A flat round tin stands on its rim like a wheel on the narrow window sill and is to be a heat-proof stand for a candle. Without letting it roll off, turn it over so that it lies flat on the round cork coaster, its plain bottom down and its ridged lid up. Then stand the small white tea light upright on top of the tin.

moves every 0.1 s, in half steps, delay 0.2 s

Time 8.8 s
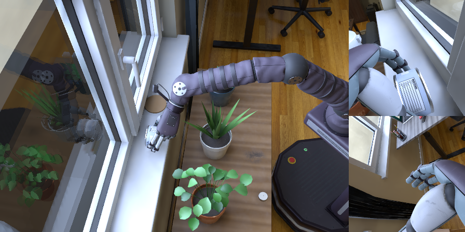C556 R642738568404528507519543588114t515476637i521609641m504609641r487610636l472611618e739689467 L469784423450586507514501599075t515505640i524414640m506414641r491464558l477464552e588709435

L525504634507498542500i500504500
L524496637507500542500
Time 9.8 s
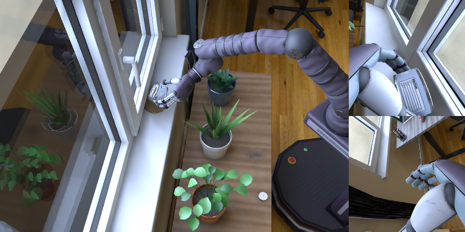C556 R642738568404528507519543588114t515476637i521609641m504609641r487610636l472611618e738689467 L472781468413548513515500599075t515505640i524414641m506414640r491464558l477464552e592707456

hold
hold
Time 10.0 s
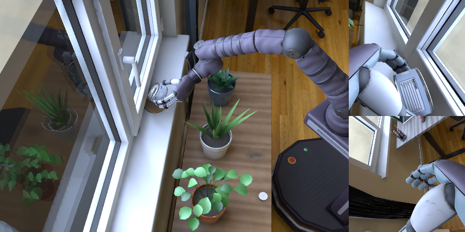C556 R642738568404528507519543588114t515476637i521609641m504609641r487610636l472611618e738689467 L472782469413547513515500599075t515505640i524414641m506414640r491464558l477464552e592707457

L500508500
L497518499
L497530499
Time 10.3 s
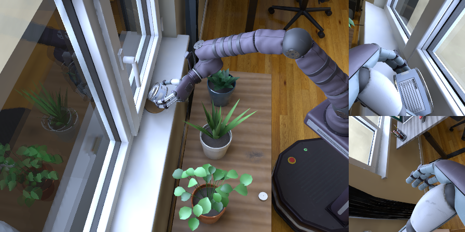C556 R642738568404528507519543588114t515476637i521609641m504609641r487610636l472611618e738689467 L472782469413547513515500599075t515505640i524414641m506414640r491464558l477464552e591708457

L503534496
L510530497
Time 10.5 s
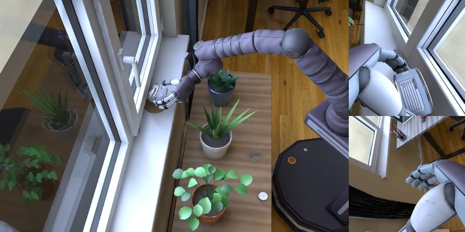C556 R642738568404528507519543588114t515476637i521609641m504609641r487610636l472611618e738689467 L472784469413547513515500599075t515505640i524414641m506414640r491464558l477464552e591708457

L518520495
L523512497
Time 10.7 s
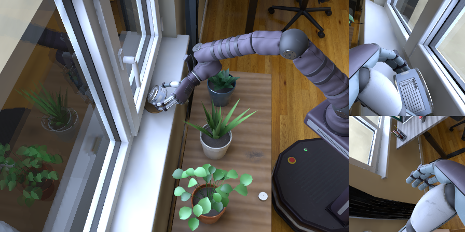C556 R642738568404528507519543588114t515476637i521609641m504609641r487610636l472611618e738689467 L471787469413547513515500599075t515505640i524414641m506414640r491464558l477464552e590710458

L526512497
L523516497
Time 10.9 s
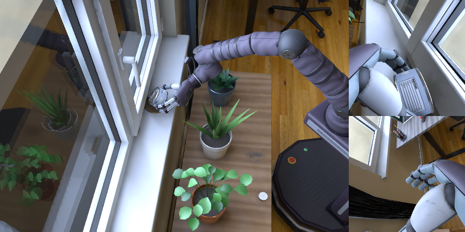C556 R642738568404528507519543588114t515476637i521609641m504609641r487610636l472611618e738689467 L472789468413547513515500599075t516505640i524414641m506414640r491464558l477464552e589710459

L521516498
L520516496
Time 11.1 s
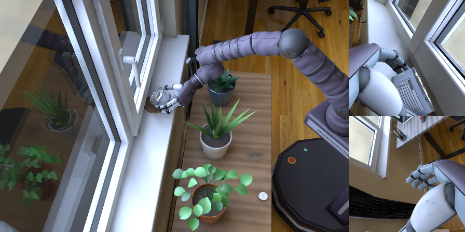C556 R642738568404528507519543588114t515476637i521609641m504609641r487610636l472611618e738689467 L474790468412547513515500599075t516505640i524414641m506414640r491464558l477464552e590710459

L519514497
L517512498
